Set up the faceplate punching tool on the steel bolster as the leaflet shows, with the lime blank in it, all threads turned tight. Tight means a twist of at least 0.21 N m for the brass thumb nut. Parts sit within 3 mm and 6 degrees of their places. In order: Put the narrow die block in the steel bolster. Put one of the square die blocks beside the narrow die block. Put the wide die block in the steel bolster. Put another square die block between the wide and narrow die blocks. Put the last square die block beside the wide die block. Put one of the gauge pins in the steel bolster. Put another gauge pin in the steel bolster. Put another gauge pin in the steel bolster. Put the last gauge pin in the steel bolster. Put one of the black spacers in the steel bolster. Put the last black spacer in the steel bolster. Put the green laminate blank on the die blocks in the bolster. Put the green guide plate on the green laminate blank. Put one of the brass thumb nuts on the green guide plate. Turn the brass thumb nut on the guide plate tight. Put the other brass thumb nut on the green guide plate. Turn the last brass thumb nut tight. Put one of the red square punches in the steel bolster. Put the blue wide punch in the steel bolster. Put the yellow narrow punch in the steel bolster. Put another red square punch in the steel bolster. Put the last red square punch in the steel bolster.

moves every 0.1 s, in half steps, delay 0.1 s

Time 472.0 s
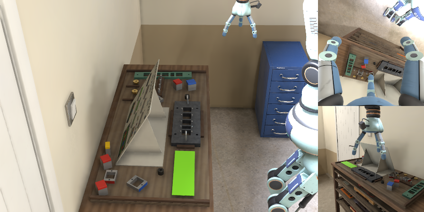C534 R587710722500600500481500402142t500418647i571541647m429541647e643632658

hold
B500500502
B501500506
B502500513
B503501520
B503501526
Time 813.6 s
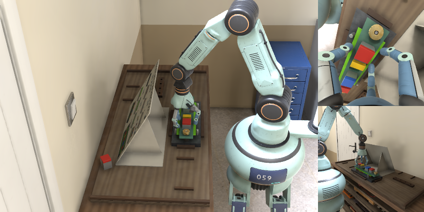C534 R514766617501600499401501510068t500445646i530518646m470518646e562637590

Rt500510500
Rt500508500
hold
hold
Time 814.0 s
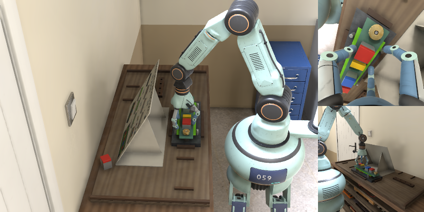C534 R514766617501600499401501510069t500456646i536521646m464521646e562637590

hold
hold
R500482500
R499460499
R498434493500496500500t500502500
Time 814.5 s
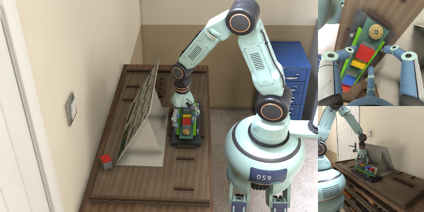C534 R514765617501600499401501510068t500457646i536521646m464521646e563636590

R498420482500486500500t500495500i506503500m494503500
R491432451500464500500t500492500i508504500m492504500
R483454421500442500500
R479476405500428500500
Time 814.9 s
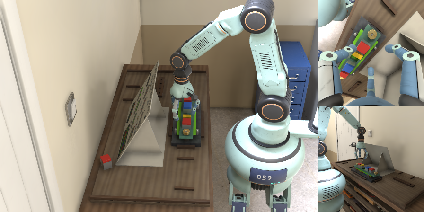C534 R513750612501600499400501497077t500453646i540523647m460523646e574633584

R479490399499424501500
R479498399499424501500
R480500397499424501500
R479500396499424501500
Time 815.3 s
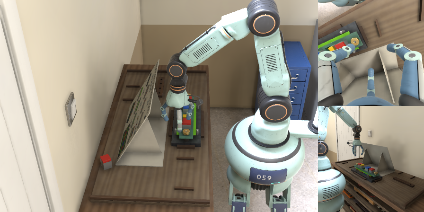C534 R508746588500600500421500439084t500450646i544525646m456525646e577632578

R477502398497424500500
R477502398499422499500
R477502398500422500500
R475502398499424501500
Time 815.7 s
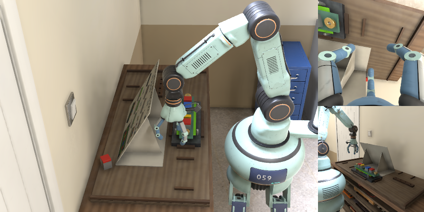C534 R503746566501600501468501405084t500450646i544525646m456525646e574634573

R470502399499426501500
R454500408499432501500
R437500420499438501500
R420502440497450500500
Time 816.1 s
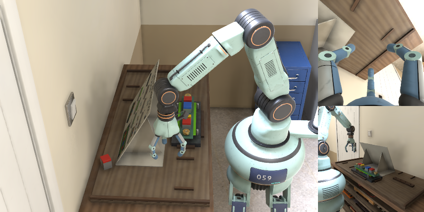C534 R494746545500600501521501402084t500450646i544525646m456525646e568637566

R408502461497466500500
R400500481499480501500
R396500494500488503500
R395502504
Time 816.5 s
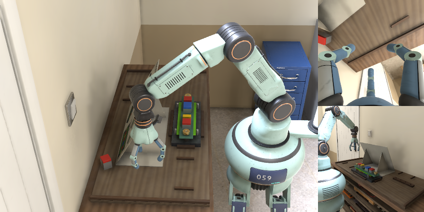C534 R474746538500600500543500410084t500450646i544525646m456525646e552646561

R397506514
R401514525
R407520534
R418532547
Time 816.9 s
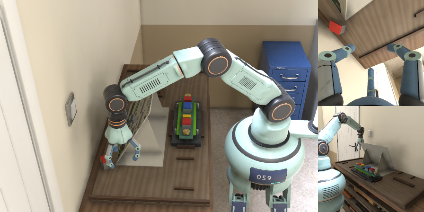C534 R452748542500600500545500410084t500450646i544525646m456525646e535660561

R433544561
R456552571
R475556575
R486554566
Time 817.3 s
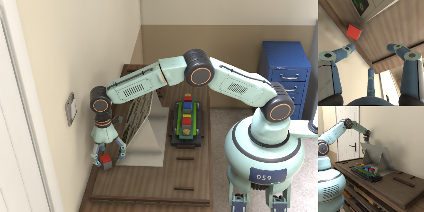C534 R440758555500600500544500410084t500450646i544525646m456525646e523672566

R489550553
R493536531
R498528517
R499514507
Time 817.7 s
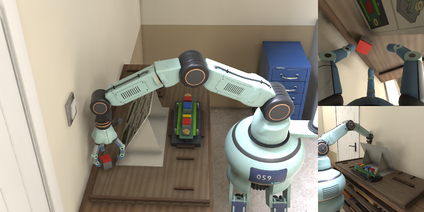C534 R438767565499600500544500410084t500450646i544525646m456525646e520676571

R499504501
R500500500
hold
hold
R501508499500496497500
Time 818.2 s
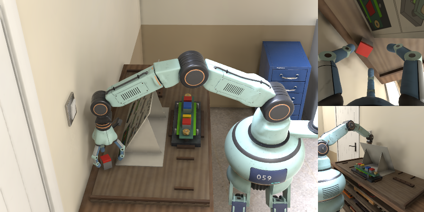C534 R438769565499600500544500410084t500450646i544525646m456525646e520676572

R501514499500494497500
R500516500
R500514500500498500500
R500514500
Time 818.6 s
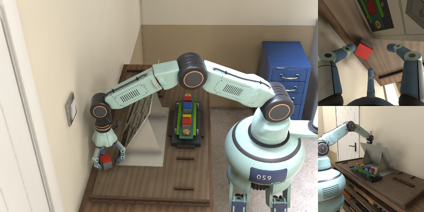C534 R438771565500600500547500412084t500450646i544525646m456525646e519678572

R500514500
R501514501
R501514501
R500508500
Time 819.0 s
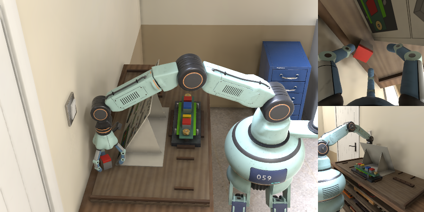C534 R438774565500600500547500412084t500450646i544525646m456525646e518679572

hold
Rt500506500i495497500m505497500
Rt500512500i489494500m511494500
Rt500512500
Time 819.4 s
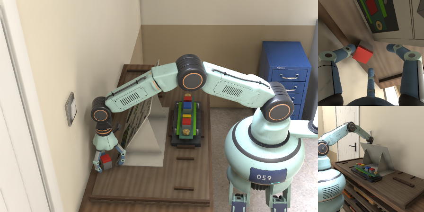C534 R438775565500600500547500412079t500453646i542524646m458524646e518680572

Rt500499500i489494500m510494500
Ri490494500m510494500
Ri490494500m510494500
Ri490494500m510495500
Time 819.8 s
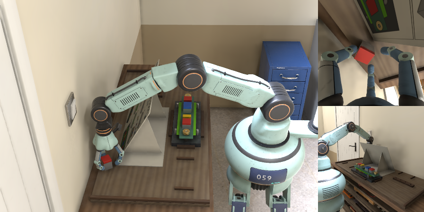C534 R438775565500600500547500412058t500454647i529516647m471516646e518680572

Ri489494500m510495500
Ri489494500m510494500
Rt500503500i497499499m502499499
Rt500514498i489494494m511493494
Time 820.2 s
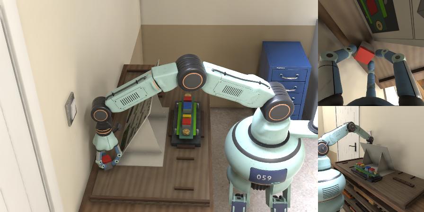C534 R438775565500600500547500412041t500453647i517509647m482510647e518680572

Rt500510500i497498500m504498500
Rt500504501m501499502
Rt500504500i500498500m499500501
Rt500515496i487491491m513491491
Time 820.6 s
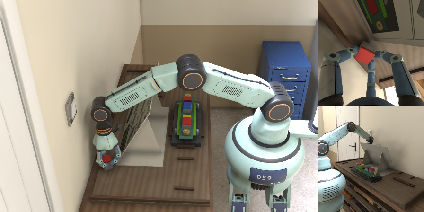C534 R438775566500600500547500412032t500459647i513509646m487509646e518679572

Rt500525491i476485481m524485481
Rt500528489i475483478m525484479
R500500500t500530489i481483484m519483485
Ri482482485m520484484
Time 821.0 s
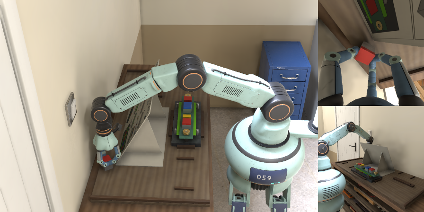C534 R438775565500600500547500412022t500462646i505508642m494508641e518680571

Ri480483483
Rt500528490
R500498500
R500486500
R500472497
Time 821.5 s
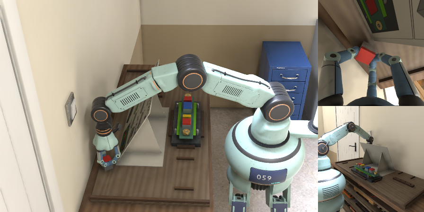C534 R438775565500600500547500412022t500462646i505508642m494508642e518679571

R505450480
R511432458
R516424438
R520422428
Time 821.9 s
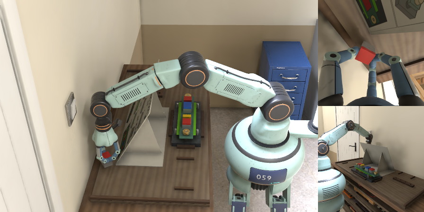C534 R439766561500600500547500412022t500462646i505508642m494508642e521675570

R534426428
R552434434
R573446445
R589458454
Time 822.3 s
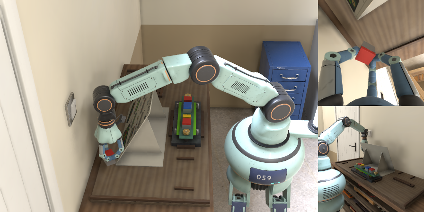C534 R446751546500600500547500412022t500462646i505508642m494508642e529666563

R598474468i479483481
R603484480
R606492491500502500500i480483482
R608496501500506500500
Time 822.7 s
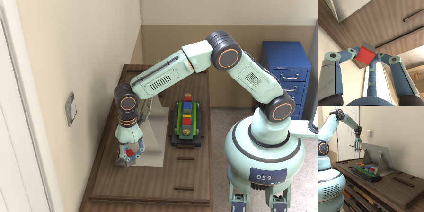C534 R467745538500600500547500412022t500462646i505508642m494508642e545651560

R605496518500516497500
R598496536500526497500
R583498557501540499500
R570498578501550499500
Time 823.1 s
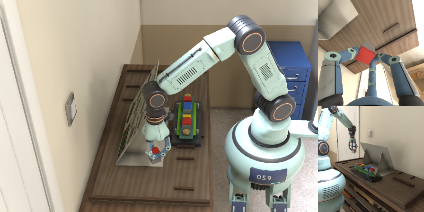C534 R489745541500600499537500407022t500462646i505508642m494508642e562640564

R549496594501558499500
R533496603501564499500
R523498608501566499500
R519498607501566499500
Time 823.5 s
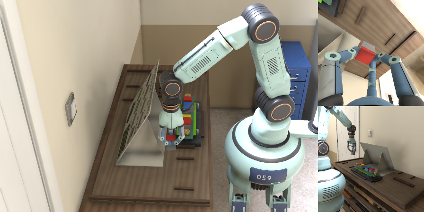C534 R501745558500600500501500400022t500462646i505508642m494508642e574634571

R519496607501566499500
R517496608503566500500
R519496610503566500500
R519498610501566499500
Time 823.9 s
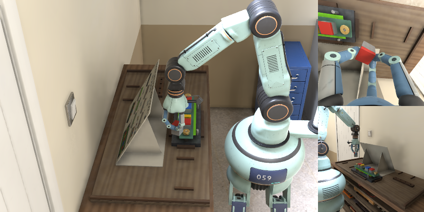C534 R506745583500600499448499414022t500462646i505508642m494508642e577632576

R519498610501566499500
R519498610503568500500
R519496610503568500500
R519500607501564499500
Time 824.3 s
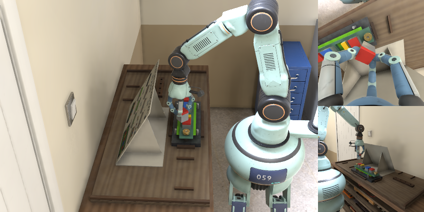C534 R511745606500600499414499450022t500462646i505508642m494508642e577632582

R517508597501558499500
R513516583503550500500
R511524565503538500500
R506532549501528499500
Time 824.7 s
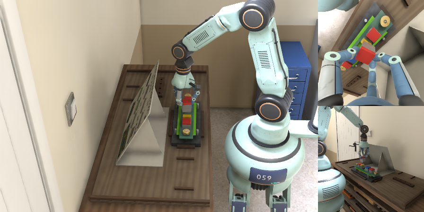C534 R515747627500600499400500491022t500462646i505508642m494508642e574633589

R504540534500520500500
R502544521500514500500
R502540510
R500530503
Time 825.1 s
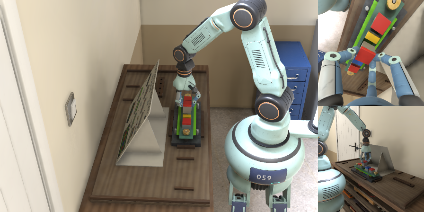C534 R516755634499600499400499506022t500462646i505508642m494508642e568635595

R500514500
R500502500
hold
hold
R501496499507500504500
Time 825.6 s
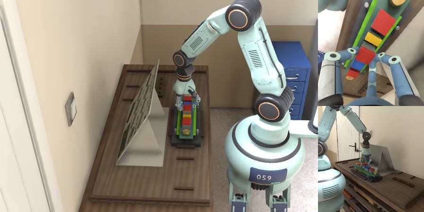C534 R516760635500600500400500508022t500462646i505508642m494508642e565636597

R503496494512500508500
R504496493512500508500
R504498496510500507500
R501504499
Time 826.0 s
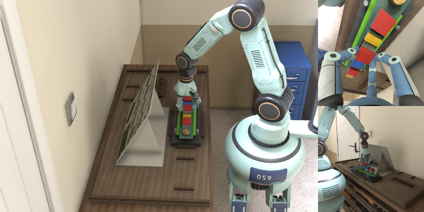C534 R516760634495600506400495508022t500462646i505508642m494508642e568635594

R501508499
R501504496
R504500493
R504500496499500499500
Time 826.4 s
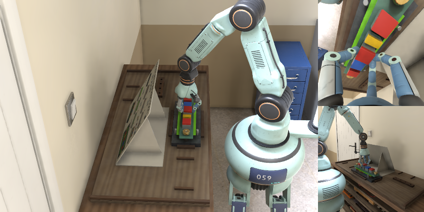C534 R517762634494599508401493508022t500462646i505508642m494508642e568635594

R500502500496500496500
R499504501494500495500
R499506501494500495500
R497506503493500493500
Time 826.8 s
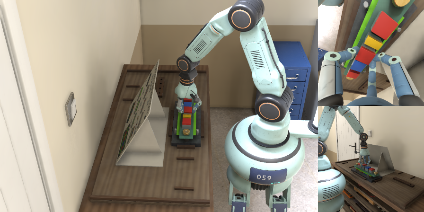C534 R517763634496600506400495508022t500462646i505508642m494508642e566636595

R496508504491500492500
R497510506493500493500
R497510506496500496500
R499506501497500497500
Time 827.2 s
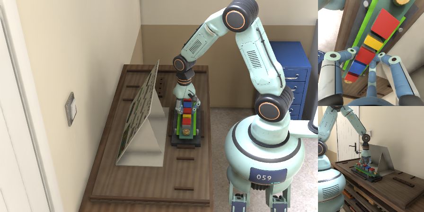C534 R516765635500600501400500508022t500462646i505508642m494508642e562638598

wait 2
R500502500t500522493i484487487m515487488
Rt500507498i494495496m506495496
Rt500499500i501500500m499500500
Rt500497500i503501500m497502500
Rt500496500i504502500m496502500
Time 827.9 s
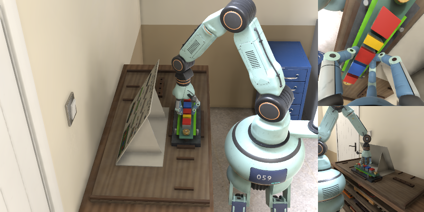C534 R516766635502600499400502508024t500461646i506509643m493509643e561638599

Rt500486500i527513503m475512503
Ri533515502m471513503
Rt500494500i526510502m477509503
Rt500504500i511503501
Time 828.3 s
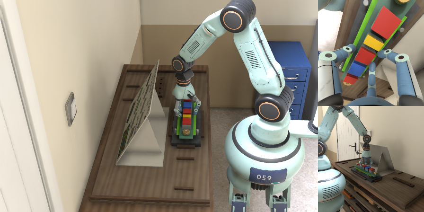C534 R516766635502600499400502508060t500449646i526518646m475518645e561638599

Rt500508500
Rt500509500
Rm499500500
Rt500503500
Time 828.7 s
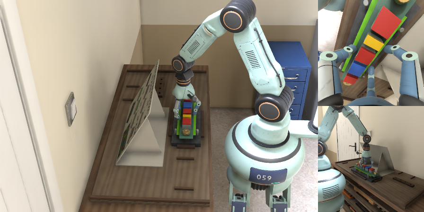C534 R516766635502600499400502508070t500455646i537522646m464521646e561638599

hold
hold
R500484500
R500464500t500495500i505503500m495503500
R503442500
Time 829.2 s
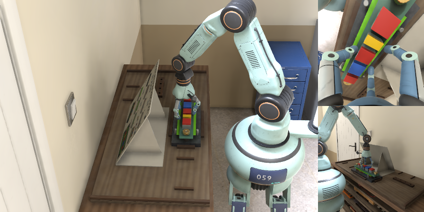C534 R516765635502600499400502508069t500457646i537521647m464521646e561638599

R511428500i504502500
R530428497t500498500
R547438497500500500500
R561450496501500501500
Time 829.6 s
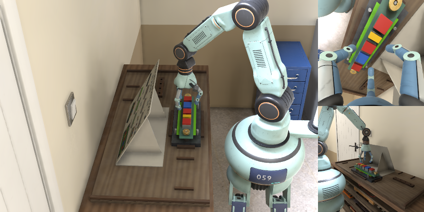C534 R518752635501600499400501508078t500453646i541524647m459524646e572633593

R566460496
R562468495500500500500
R554474495
R538480497
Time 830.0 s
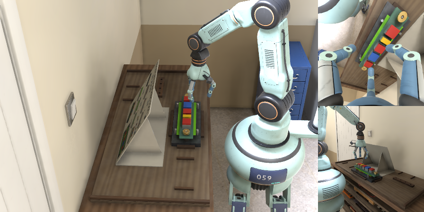C534 R532741633500600500400500508079t500452646i541524647m459524646e586630585

R525486499
R513494498500500500500
hold
hold
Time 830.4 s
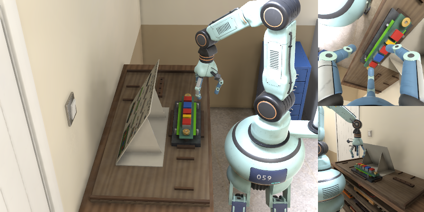C534 R539738633499600500400499508079t500452646i541524647m459524646e592630581

hold
hold
hold
hold
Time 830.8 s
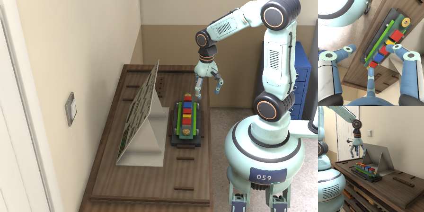C534 R538738633500600500400500508079t500452646i541524647m459524646e592630581

hold
hold
hold
hold
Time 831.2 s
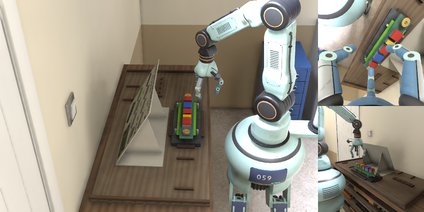C534 R538738633500600500400500508079t500452646i541524647m459524646e592630581

hold
hold
hold
hold
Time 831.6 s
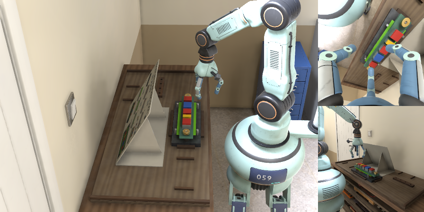C534 R538738633500600500400500508079t500452646i541524647m459524646e592630581

done
